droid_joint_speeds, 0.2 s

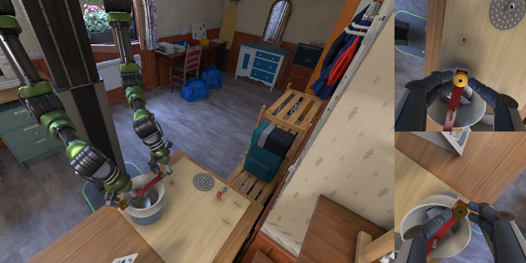R joints -3 21 70 28 -66 130, 636 -149 980, -3 -4 -100, -67 -74 5, 27, tips 0 -23 145, 12 22 146, -12 21 146. L joints -22 21 71 -23 -62 -139, 616 42 982, -4 -2 -100, 97 23 -4, 26, tips 0 22 144, 12 -21 146, -12 -21 145. Torso joints 831. Base. Camera 1083 -253 1654, -53 58 -62, 70 71 7

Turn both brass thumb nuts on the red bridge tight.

[0.08, 0.40, -0.62, 0.44, -1.12, -2.01, 0.74, 0.000, -0.005, 0.003, 0.000, 0.000, 0.000, 0.000, 0.000, 0.000, -0.11, 0.30, -0.47, -0.64, -0.94, 1.89, 0.73, 0.000, 0.006, 0.004, 0.000, 0.000, 0.000, 0.000, -0.007, 0.004, 0.000, 0.000, 0.000, 0.00]
